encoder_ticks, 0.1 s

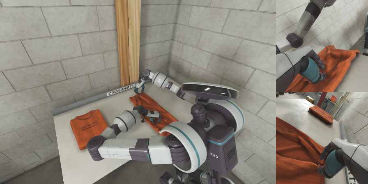R joints 96 23 -48 63 80 -87 -55, 889 -111 78, 0 -10 -99, 10 99 -10, 26, tips 21 35 153, 30 81 154, 6 81 154. L joints 93 48 -83 122 -71 48 126, 474 -30 28, -9 -29 -95, 33 89 -31, 13, tips 22 -42 153, 30 -75 155, 6 -75 154. Torso joints 387. Base. Camera -85 572 1004, 66 -44 -61, -54 -84 2
3138,2312,1496,2770,2959,1064,1420,26,21,35,153,30,81,154,6,81,154,3109,2592,1107,3432,1236,2591,3477,13,22,-42,153,30,-75,155,6,-75,154,387,0,0,2048

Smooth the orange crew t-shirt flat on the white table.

3138,2311,1496,2769,2959,1064,1419,26,22,35,153,30,81,154,6,81,154,3114,2594,1100,3441,1211,2573,3514,18,22,-38,153,30,-78,155,6,-78,155,387,0,0,2048
